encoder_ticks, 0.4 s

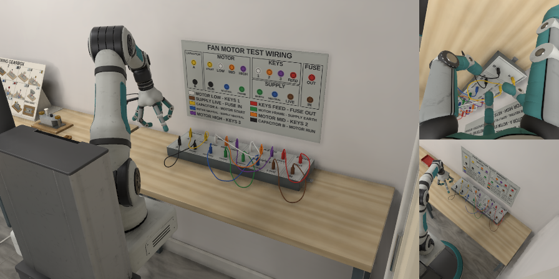R joints -32 30 87 -11 62 53, 586 279 175, 10 -13 -99, 95 -28 13, 49, tips 0 -32 134, 111 -36 131, 19 27 133, -19 26 133, -113 -37 129. Torso joints 604. Base. Camera -489 -626 814, 75 47 -46, 50 -86 -5
1686,2392,3040,1925,2754,2656,49,0,-32,134,111,-36,131,19,27,133,-19,26,133,-113,-37,129,604,0,0,2048

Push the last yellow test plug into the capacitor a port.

1628,2267,3222,2004,2704,2563,49,0,-32,134,114,-38,128,19,27,133,-19,26,133,-113,-37,129,604,0,0,2048
